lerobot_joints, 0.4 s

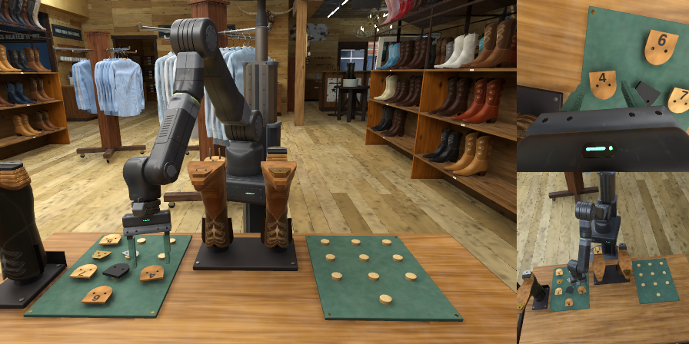R joints 2 57 83 15 30 -45, 617 -54 755, 19 12 -97, 51 -86 -1, 69. Torso joints 436. Base. Camera 1266 435 1209, -92 -29 -28, -30 95 -1
{"j1.pos": 2.0, "j2.pos": 57.1, "j3.pos": 82.7, "j4.pos": 14.7, "j5.pos": 30.2, "j6.pos": -44.8, "grip.pos": 63, "t1.pos": 435.9, "forward.pos": 0.0, "left.pos": 0.0, "turn_left.pos": 0.0}

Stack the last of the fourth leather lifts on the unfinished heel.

{"j1.pos": 2.0, "j2.pos": 57.6, "j3.pos": 82.6, "j4.pos": 14.8, "j5.pos": 29.7, "j6.pos": -45.1, "grip.pos": 63, "t1.pos": 435.9, "forward.pos": -0.1, "left.pos": 0.1, "turn_left.pos": 0.0}
